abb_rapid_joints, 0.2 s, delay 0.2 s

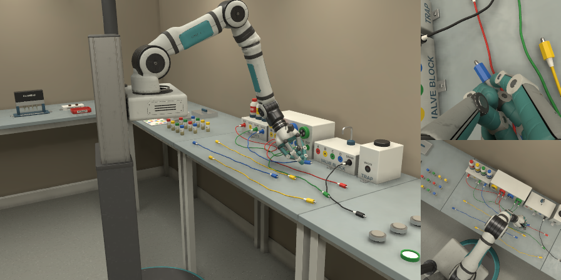R joints -7 57 105 -90 38 -29, 619 -84 49, 32 -58 -75, -39 64 -66, 20, tips 0 30 93, 10 -2 148, -4 -9 130, 7 -12 111, -8 -2 147. Torso joints 767. Base. Camera -126 -1477 578, 25 93 -27, 96 -27 -3
MoveAbsJ [-7.3,57.4,104.5,-90.3,38.0,-29.3], vmax, fine, tool0;
g_MoveTo 20.0;
Set_thumb [0.0,30.4,92.6];
Set_index [10.5,-2.4,148.4];
Set_middle [-3.8,-8.6,129.5];
Set_ring [6.9,-12.5,111.5];
Set_little [-8.3,-1.6,147.0];
Set_torso [767.0];
Set_base [0.0,0.0,0.0];

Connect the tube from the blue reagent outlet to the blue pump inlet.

MoveAbsJ [-14.5,53.0,114.8,-105.0,40.2,-22.0], vmax, fine, tool0;
g_MoveTo 24.4;
Set_thumb [0.0,27.8,100.4];
Set_index [4.1,-2.0,145.4];
Set_middle [-8.6,-12.6,123.0];
Set_ring [11.2,-14.8,103.9];
Set_little [-2.5,-1.1,143.8];
